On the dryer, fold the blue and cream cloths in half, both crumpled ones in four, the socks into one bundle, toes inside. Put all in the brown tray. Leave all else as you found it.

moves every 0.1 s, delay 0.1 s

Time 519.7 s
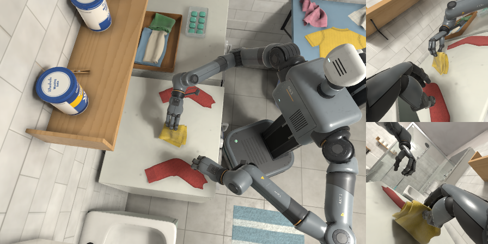C570 R490783346485577438482436425003t517542621i525561625m506561624r487555621e573780442 L522775299483598511582521447034t517478623i526427625m506428624r485428621e626726230

R498472514500510500500
R497474516500510500500
R496479517500510500500
R496484518500510500500
R495490521500512500500
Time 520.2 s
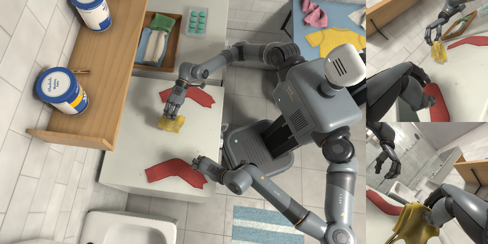C570 R489768354473577442468436430003t516541621i525561625m506561625r487555621e576777448 L522775299483598511582521447034t517478623i526427625m506428624r485428621e625726230

R495493523500513500500
R494495527500514500500
R493495531500514501500
R492496535500513501500
R491496538500513500500
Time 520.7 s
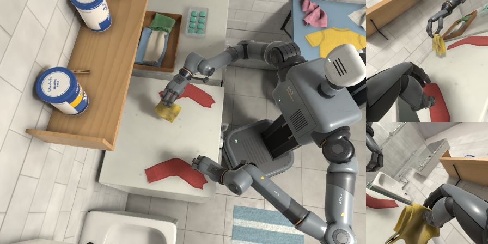C570 R485764368460577450452436440003t516541621i525560624m506561625r487555621e583779451 L522775299483598511582521447034t517478623i526427625m506428624r485428621e626726230

R489497541500514500500
R489497542500514500500
R489497544500514500500
R489497544500514500500
R489498545500514500500e508506496
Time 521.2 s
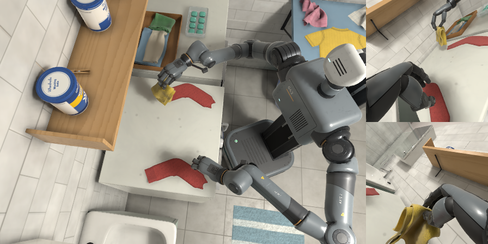C570 R479761391448577462438436455003t515541621i525560624m506562625r487555621e591780453 L522775299483598511582521447034t517478623i526427625m506428624r485428621e626726230

R489499544500514500500e506506495
R489500543501514500500i499483493
R489499541501514500500
R490500539500514500500
R491500536500514501500
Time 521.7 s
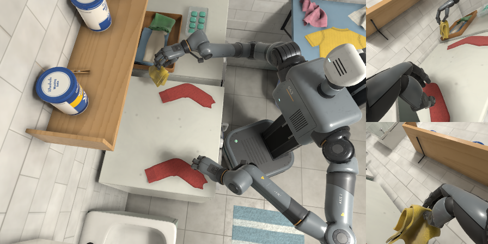C570 R472760415440577477428436472003t514541621i525559624m506562625r487555621e594782452 L522775299483598511582521447034t517478623i526427625m506428624r485428621e626726230

R491501536500512501500
R491502536500510500500
R491502537500509500500
R491503538500509500500
R490504539501509500500
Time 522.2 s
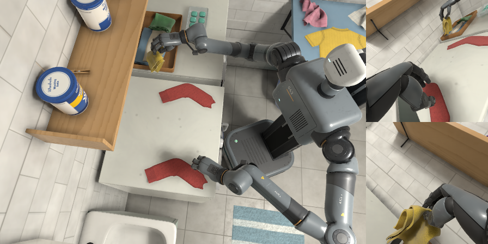C570 R467761436437577489424436488003t514541621i525559624m506562625r487555621e594783450 L522775299483598511582521447034t517478623i526427625m506428624r485428621e626726230

R490505538501509500500r500499500
R491504535500509500500t506523490
R493505532500509500500
R494504528500509501500m500489496
R495504523500509500500i499483493m500488495
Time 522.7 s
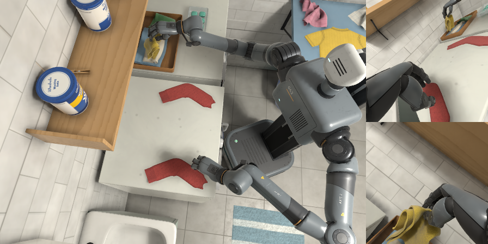C570 R462763456436577500423436500003t513541621i525559624m506562625r487555621e591782451 L522775299483598511582521447034t517478623i526427625m506428624r485428621e626726230

R496504516500509500500t507523489
R497503510500508500500r500498499
R499502504501505500500
R500500501
Rr500498500
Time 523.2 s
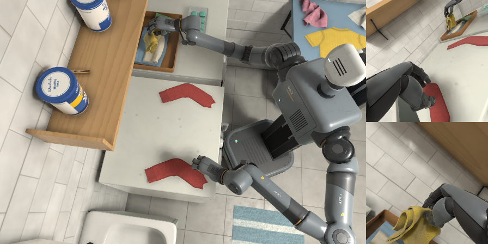C570 R460764464437577509424436511003t513541621i525559624m506562625r487555621e587784446 L522775299483598511582521447034t517478623i526427625m506428624r485428621e626726230

hold
R500501500
hold
hold
hold
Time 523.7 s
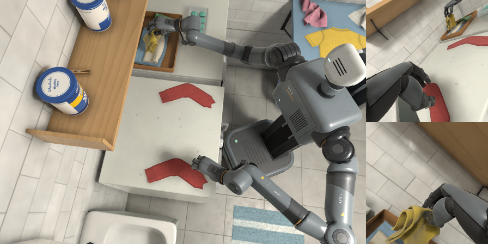C570 R460764464437577509424436510003t513541621i525559624m506562625r487555622e587784446 L522775299483598511582521447034t517478623i526427625m506428624r485428621e626726230

hold
hold
hold
hold
hold
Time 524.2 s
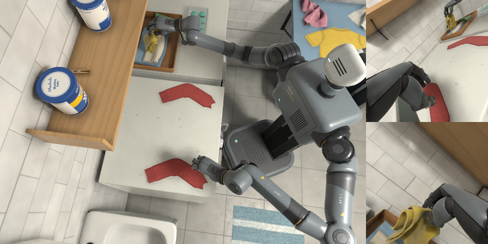C570 R460764464436577509424436510003t513541621i525559624m506562625r487555622e587784446 L522775299483598511582521447034t517478623i526427625m506428624r485428621e626726230

hold
hold
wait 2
R489502502500500501500
R479504504500500502500
R476505504
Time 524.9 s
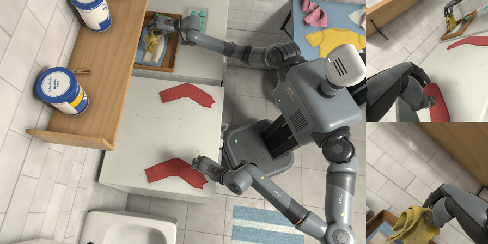C570 R459764464436576509424435510003t513541621i525559624m506562625r487555622e586784446 L523775299483598511582521447034t517478623i526427625m506428624r485428621e625726230

R477506504500501502500
R481506504
R484507503500500502500
R487507502500500502500
R490509502501500502500
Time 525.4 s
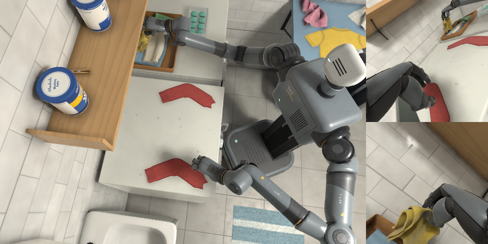C570 R447767466434574509426433511003t513541621i525559624m506562625r487555622e577781444 L522775299483598511582521447034t517478623i526427625m506428624r485428621e626726230

R493509501501500503500
R496509501
R498510501
R500512500
R502513500
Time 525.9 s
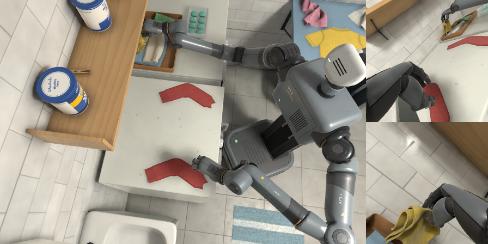C570 R443771467431572510428431510003t513541621i525559624m506562625r487555622e575781442 L522775299483598511582521447034t517478623i526427625m506428624r485428621e626726230

R502512500
R504509500
R506507499
R509504499
R512503498
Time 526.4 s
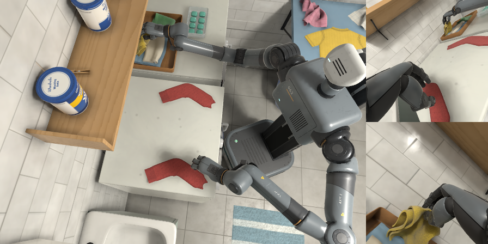C570 R445776467432572510428431510003t513541621i525559624m506562625r487555622e578783441 L522775299483598511582521447034t517478623i526427625m506428624r485428621e625726230

R514504498
R515503498
R515504498
R514505498
R514507498
